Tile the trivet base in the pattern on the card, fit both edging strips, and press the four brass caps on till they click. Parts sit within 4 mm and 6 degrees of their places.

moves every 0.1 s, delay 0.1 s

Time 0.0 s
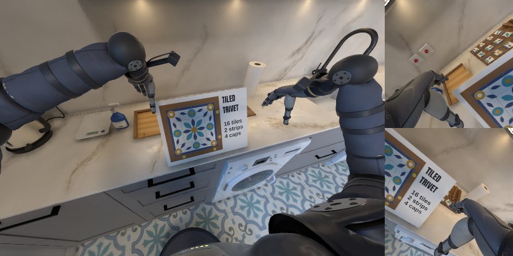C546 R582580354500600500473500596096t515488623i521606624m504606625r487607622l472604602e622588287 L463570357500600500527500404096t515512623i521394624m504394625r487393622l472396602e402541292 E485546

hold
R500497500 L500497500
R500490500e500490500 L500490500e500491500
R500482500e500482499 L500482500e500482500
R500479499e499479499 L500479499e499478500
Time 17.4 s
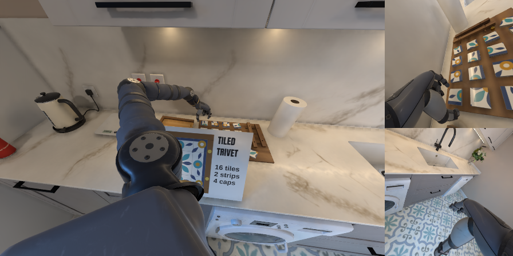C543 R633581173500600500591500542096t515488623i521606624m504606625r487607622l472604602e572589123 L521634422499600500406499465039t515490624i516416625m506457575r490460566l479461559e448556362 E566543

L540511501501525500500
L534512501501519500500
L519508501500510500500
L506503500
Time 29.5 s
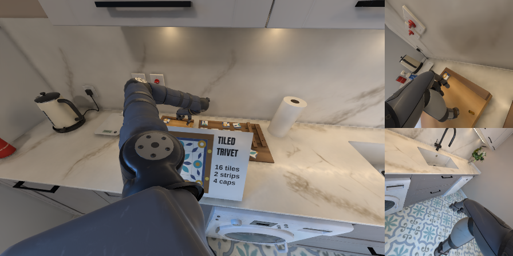C543 R633580173500600500591500542096t515488623i521606624m504606625r487607622l472604602e573589123 L488634414483598505579516441035t515488625i515419625m506457574r490460566l478461559e452556363 E566543

L550500479496518499500
L551500480496518500500e525501508
L551500480496518500500e527500508
L551500480496518500500
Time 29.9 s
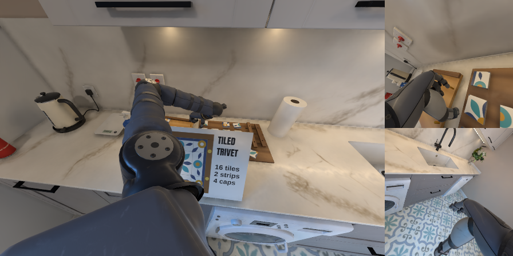C543 R633581173500600500591500542096t515488623i521606624m504606625r487607622l472604602e572589123 L510635406484599503561512422035t515488625i515419625m506457574r490460566l478461559e461558366 E566543

L550500479496518501500
L551500479496518501500
L551501479496518501500
L551500480496518502500
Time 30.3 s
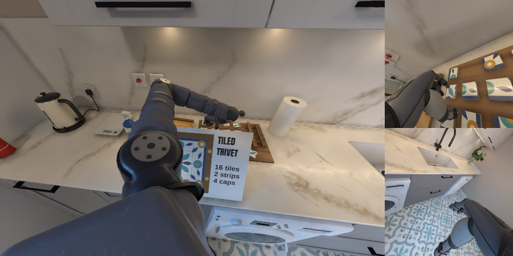C543 R633581173500600500591500542096t515488623i521606624m504606625r487607622l472604602e572589123 L531634397484599502538508408035t515488625i515419625m506457574r490460566l478461559e474559369 E566543

L550500480496518502500e537500500
L551500479497517502500
L550503479497516502500
L549507480497515501500
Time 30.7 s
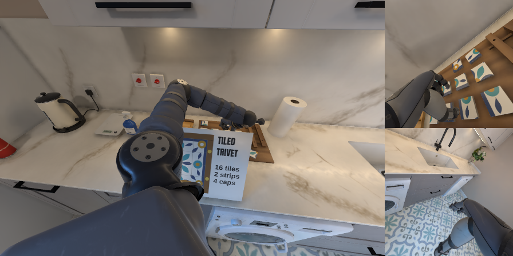C543 R633581173500600500591500542096t515488623i521606624m504606625r487607622l472604602e572589123 L550635390481598501515504401035t515488625i515419625m506457574r490460566l478461559e490560369 E566543

L541511483498511501500
L531513487499507501500
L517509493500504500500
L505503498
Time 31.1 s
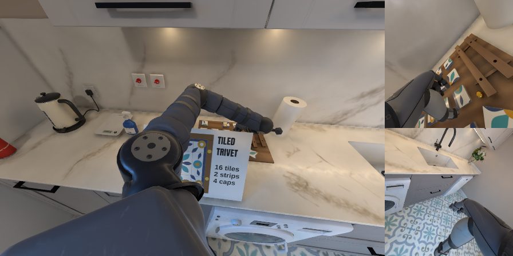C543 R633581174500600500591500542096t515488623i521606624m504606625r487607622l472604602e572589123 L571639381478598501496500400035t515488625i515419625m506457574r490460566l478461559e505563366 E566543

L499500500500500499500
hold
Le502497500
Le504489500
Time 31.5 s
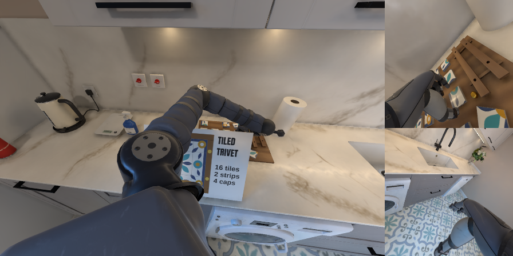C543 R633581173500600500591500542096t515488623i521606624m504606625r487607622l472604602e572589123 L572640381479598501494500400035t515488625i515419625m506457574r490460566l478461559e506564366 E566543

Le508484499
Le507482499
Le509482498
Re500500500 Le510482497
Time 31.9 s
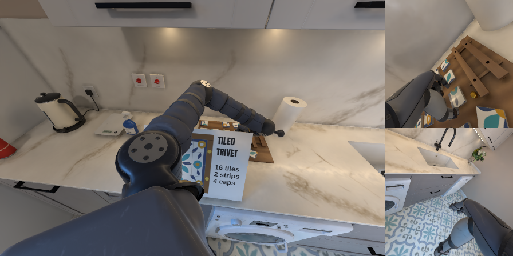C543 R633581173500600500591500542096t515488623i521606624m504606625r487607622l472604602e572589123 L572640381479598501494500400035t515488625i515419625m506457574r490460566l478461559e508558366 E566543

Le510481496
hold
Le505494498
hold
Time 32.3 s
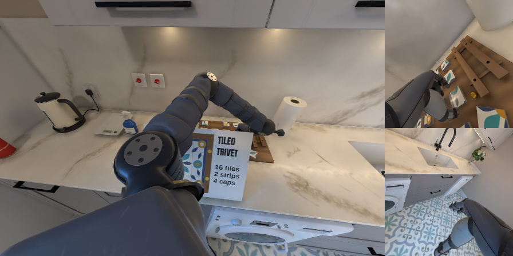C543 R633581173500600500591500542096t515488623i521606624m504606625r487607622l472604602e572589123 L572639381479598501494500400035t515488625i515419625m506457574r490460566l478461559e512551364 E566543

hold
hold
L500506499
L501512499e501510500
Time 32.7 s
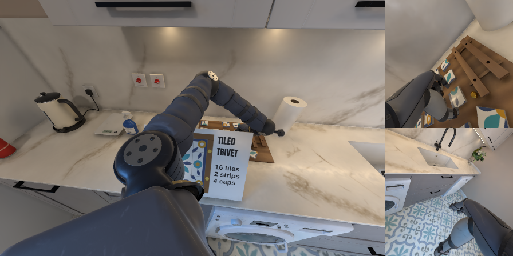C543 R633580173500600500591500542096t515488623i521606624m504606625r487607622l472604602e573589123 L572640381479598501494500400035t515488625i515419625m506457574r490460566l478461559e512550364 E566543

L501513499e501512500
L500511500e501511500
L499507500e498507499
hold
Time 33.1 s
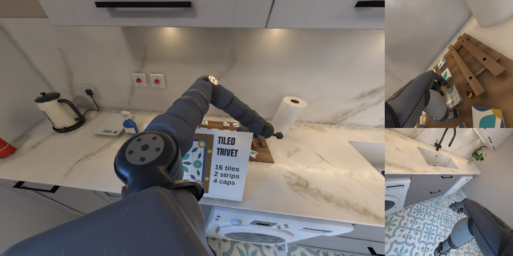C543 R633580173500600500591500542096t515488623i521606624m504606625r487607622l472604602e572589123 L573644381479598501494500400035t515488625i515419625m506457574r490460566l478461559e513554364 E566543

hold
hold
L499502501t501496500i500504500
L499501501t501495500i500505500
hold
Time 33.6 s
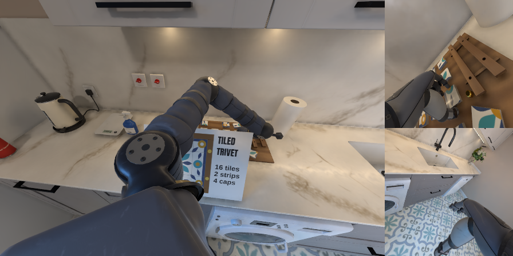C543 R633581174500600501591500542096t515488623i521606624m504606625r487607622l472604602e572589123 L573644381479598501494500400034t515487625i515420625m506457574r490460566l478461559e513555364 E566543

L500501500t500496500i500505500
Lt500496500i500505500
Lt500496500i500501500
Lt501495499i501504499
L499501500t501490498i501510498m500500497r500500497l501500498
Lt502486497i502515497
L499498501m500500497r500500497l501500497
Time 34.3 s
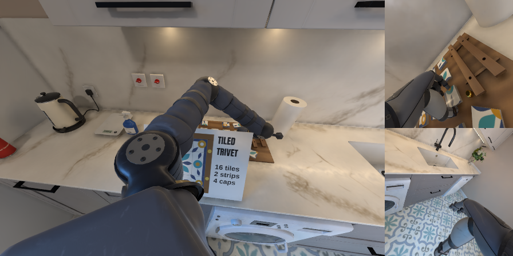C543 R633581174500600500591500542096t515488623i521606624m504606625r487607622l472604602e572589123 L573644381479598501494500400028t515484624i515425625m506457573r490459565l479461559e512555364 E566543

L500487500t501485498i501515498m500500497r500500497
L498475501500501500500m500500497l500500498
L487475506500507500500m500500497r500500497l500500498
L474482511500513500500e454496513
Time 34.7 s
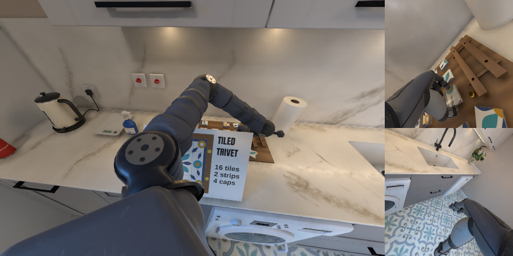C543 R633581173500600500591500542096t515488623i521606624m504606625r487607622l472604602e572589123 L572639381479598502494500400027t515483624i515425625m506456569r490460561l479460556e510552365 E566543

L465491514500517500500i502514497m500500497r500499497l500499498
L462497516500518500500
L463500515499519500500m500500497r500499497l500499498
L464500514499519500500e439508501
